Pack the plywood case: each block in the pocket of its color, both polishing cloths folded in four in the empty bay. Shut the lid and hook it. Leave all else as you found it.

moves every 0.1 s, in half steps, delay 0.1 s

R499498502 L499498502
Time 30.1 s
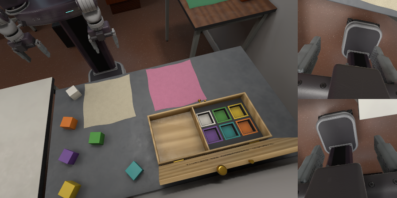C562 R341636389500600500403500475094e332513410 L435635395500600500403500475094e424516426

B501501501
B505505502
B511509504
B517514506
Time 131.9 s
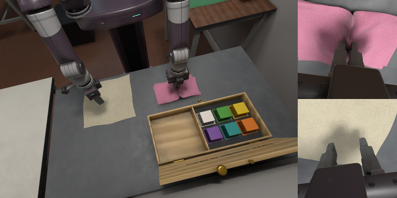C562 R424656333500600500551500414044e419536365 L520663351501600500402501480010e513543382

L500414500
L500414500
L499414497
L499414494
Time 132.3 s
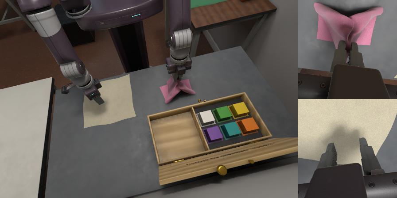C562 R424656333500600500551500414044e419536365 L520644350501600499402501480010e511529389

L499414494
L498414492
L498420492
L499436494
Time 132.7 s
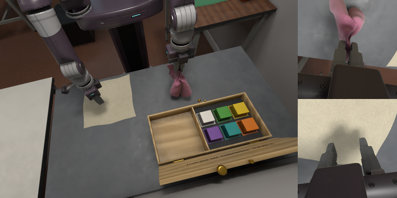C562 R424656333500600500551500414044e419536365 L520625348500600500402500480010e509518396

L501456496
L499476497
hold
hold
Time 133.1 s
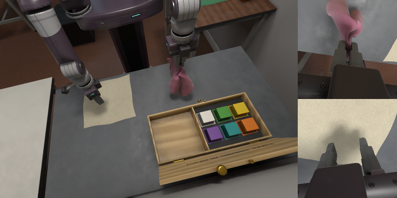C562 R424656333500600500551500414044e419536365 L520619347500600500402500480010e509516399

hold
hold
hold
L499500504
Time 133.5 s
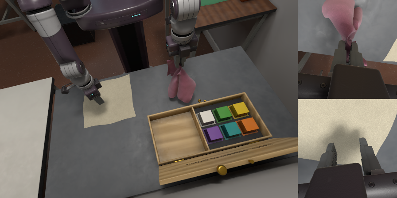C562 R424656333500600500551500414044e419536365 L520620347500600500402500480010e509516398

hold
hold
hold
hold
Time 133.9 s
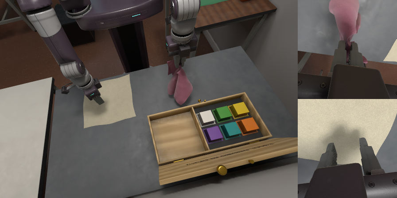C562 R424656333500600500551500414044e419536365 L520620348500600500402500480010e509516399

hold
B501501497
B504504485
B509508468
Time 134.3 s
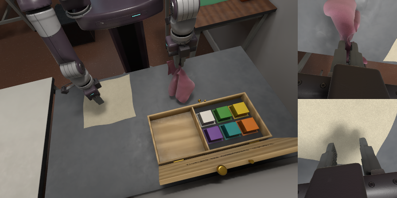C562 R422656333500600500550500413044e418536365 L518620346500600500402500482010e509516397

B513512454
B516514443
B518516436
B518516436
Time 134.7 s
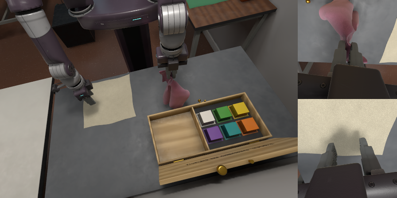C562 R410656333500600500534500406044e411536366 L507620330500600500400500499010e506516382

B517514442
B514512452
B510509465
B505504482
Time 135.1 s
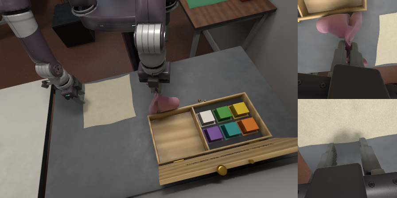C562 R400656335500600500520500402044e405536367 L495620318500600500401500513010e501516370

hold
hold
hold
hold
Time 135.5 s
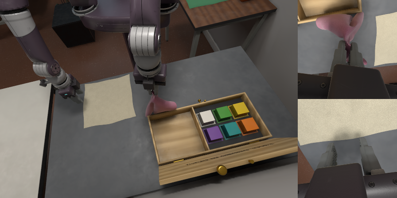C562 R399656336500600500519500402044e404536368 L494620318500600500401500514010e501516369

hold
hold
hold
hold
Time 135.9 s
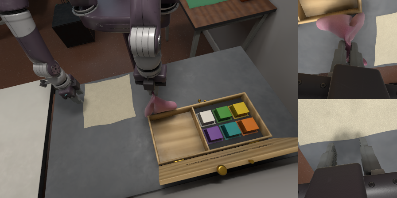C562 R399656335500600500519500402044e404536367 L494620317500600500401500514010e501516369

hold
hold
hold
hold
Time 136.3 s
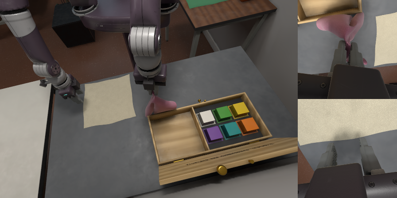C562 R399656336500600500519500402044e404536367 L494620318500600500401500514010e501516369

hold
L507496483497494501500
L516496463496486499500
L530496443494478501500
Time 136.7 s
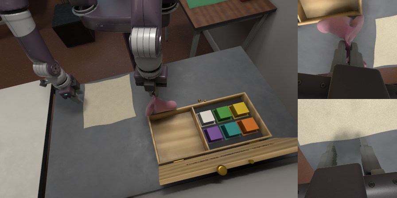C562 R399656336500600500519500402044e404536367 L495619314500600499400500509010e501517367

L544496426491472499500
L553496420491468499500
L549500422491468499500
L532522437496476499500
